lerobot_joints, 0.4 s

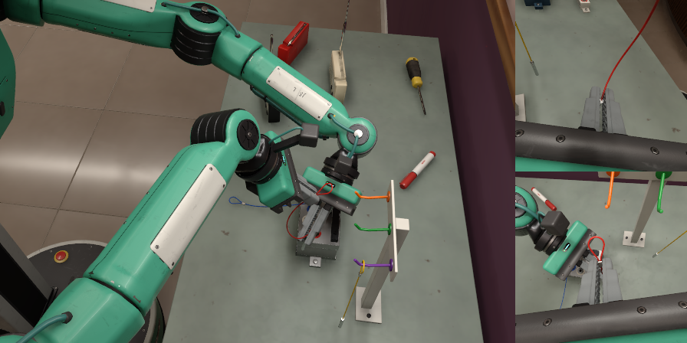R joints 92 26 -91 98 -121 68 61, 701 -23 273, 59 18 -79, 30 -96 0, 5. L joints 74 10 -88 38 -40 80 -99, 708 -14 123, -36 -77 -53, -91 42 0, 5. Torso joints 722. Camera 675 -483 924, -8 60 -79, 99 13 0
{"right_j1.pos": 91.9, "right_j2.pos": 25.9, "right_j3.pos": -91.4, "right_j4.pos": 97.9, "right_j5.pos": -121.4, "right_j6.pos": 68.4, "right_j7.pos": 61.4, "right_grip.pos": 5, "left_j1.pos": 74.0, "left_j2.pos": 10.4, "left_j3.pos": -88.2, "left_j4.pos": 38.4, "left_j5.pos": -40.0, "left_j6.pos": 79.7, "left_j7.pos": -98.9, "left_grip.pos": 4, "t1.pos": 722.1}

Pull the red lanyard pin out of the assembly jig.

{"right_j1.pos": 93.2, "right_j2.pos": 20.7, "right_j3.pos": -91.5, "right_j4.pos": 93.2, "right_j5.pos": -129.6, "right_j6.pos": 76.1, "right_j7.pos": 76.0, "right_grip.pos": 0, "left_j1.pos": 74.0, "left_j2.pos": 10.5, "left_j3.pos": -88.2, "left_j4.pos": 38.6, "left_j5.pos": -40.0, "left_j6.pos": 79.6, "left_j7.pos": -98.8, "left_grip.pos": 0, "t1.pos": 722.1}
